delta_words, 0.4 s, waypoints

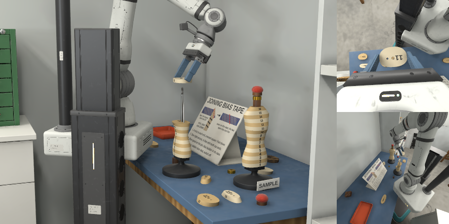R 51 152 1631, -49 85 -20, -37 0 93, 77. Base. Camera 495, 0 17 99, 100 -1 0

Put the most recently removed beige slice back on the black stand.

R left 4 down 24 away 15 tipaway 0 close 10 B500500500
